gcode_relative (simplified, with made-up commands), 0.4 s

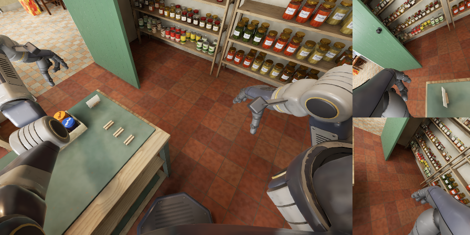R 329 -274 1049, 0 0 -100, 100 0 0, 96, tips 15 -12 123, 21 106 124, 4 106 125, -13 107 122, -28 104 102. L 675 378 1020, 0 0 -100, -96 26 0, 66, tips 14 5 124, 19 -100 125, 5 -53 103, -10 -40 66, -22 -39 59. Base. Camera 104 -13 1428, 55 -10 -83, -18 -98 0

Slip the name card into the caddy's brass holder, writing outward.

T2 G91 G1 X0.0 Y0.0 Z0.0 A0.0 B0.0 C0.0 S70.1
T2 M100 (thumb) 1.0 1.2 0.0
T2 M100 (index) -0.5 -0.3 -1.2
T2 M100 (middle) 0.1 -0.2 -9.1
